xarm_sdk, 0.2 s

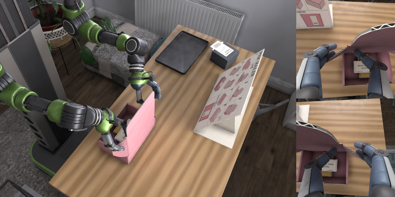R 524 -117 998, 61 5 -79, 8 -100 1, 44, tips 0 -30 146, 12 29 147, -12 33 147. L 527 106 998, 61 -6 -79, -11 -99 0, 44, tips 0 30 145, 12 -30 147, -12 -33 147. Base. Camera 815 -491 1900, -27 53 -80, 87 50 3
right.set_servo_cartesian([524.3, -116.8, 997.9, 179.6, -37.8, 5.0])
right.set_gripper_position(294)
right.move_thumb(0.0, -29.9, 145.7)
right.move_index(11.5, 29.2, 146.7)
right.move_middle(-11.5, 32.6, 146.9)
left.set_servo_cartesian([527.2, 106.4, 998.2, -179.8, -37.7, -6.3])
left.set_gripper_position(296)
left.move_thumb(0.0, 29.6, 145.3)
left.move_index(11.5, -29.6, 146.9)
left.move_middle(-11.5, -33.3, 146.9)
base.move(0.0, 0.0, 0.0)

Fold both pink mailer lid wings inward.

right.set_servo_cartesian([522.1, -107.5, 997.6, 179.6, -37.7, -6.5])
right.set_gripper_position(274)
right.move_thumb(0.0, -30.5, 145.2)
right.move_index(11.5, 29.3, 146.7)
right.move_middle(-11.5, 25.6, 145.9)
left.set_servo_cartesian([524.3, 97.6, 997.9, -179.7, -37.6, 4.7])
left.set_gripper_position(277)
left.move_thumb(0.0, 30.1, 145.5)
left.move_index(11.5, -29.4, 147.2)
left.move_middle(-11.5, -26.1, 145.8)
